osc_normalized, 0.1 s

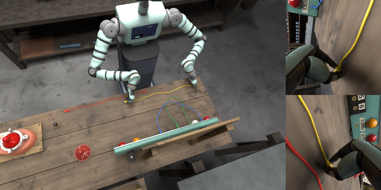R 474 -233 12, 2 -50 -87, 100 -2 4, 1, tips 12 30 103, 13 50 104, 6 38 53. L 488 331 12, 4 50 -87, -100 3 -3, 1, tips 11 -30 104, 13 -49 105, 6 -37 58. Base. Camera 921 -350 1128, -37 20 -91, 32 94 8

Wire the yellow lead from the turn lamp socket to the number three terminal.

[0.006, 0.002, 0.068, -0.001, 0.002, 0.014, 1.00, 0.000, 0.000, 0.000, 0.000, 0.000, 0.000, 0.000, 0.000, 0.000, 0.005, -0.012, 0.070, -0.001, 0.002, -0.013, 1.00, 0.000, 0.010, 0.006, 0.000, -0.012, 0.000, 0.000, -0.001, -0.010, 0.000, 0.000, 0.000]
